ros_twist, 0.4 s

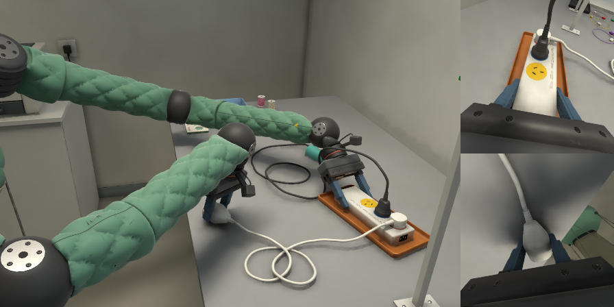R 657 292 25, -26 -1 -97, -33 -94 10, 46. L 979 476 23, 57 -55 -61, -70 -72 0, 68. Camera 1001 -460 610, -33 83 -46, 93 37 0

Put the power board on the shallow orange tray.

right_twist: {linear: {x: 0.001, y: 0.001, z: -0.002}, angular: {x: 0.00, y: 0.00, z: 0.02}}
right_gripper: {position: 0.075}
left_twist: {linear: {x: 0.000, y: 0.000, z: 0.000}, angular: {x: 0.00, y: 0.00, z: 0.00}}
left_gripper: {position: 0.057}
